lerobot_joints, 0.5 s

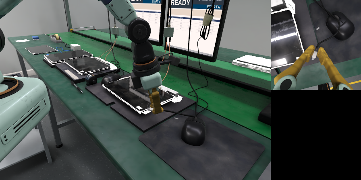R joints 70 41 99 4 24 2, 196 -354 821, 12 -25 -96, -96 -26 -5, 10. Torso joints 667. Camera -237 -334 1090, 89 8 -45, 10 -100 1
{"j1.pos": 69.8, "j2.pos": 41.0, "j3.pos": 99.3, "j4.pos": 3.6, "j5.pos": 23.7, "j6.pos": 2.2, "grip.pos": 10, "t1.pos": 666.6}

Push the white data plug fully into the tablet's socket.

{"j1.pos": 64.1, "j2.pos": 47.6, "j3.pos": 85.5, "j4.pos": -14.9, "j5.pos": 34.0, "j6.pos": 44.1, "grip.pos": 6, "t1.pos": 666.6}
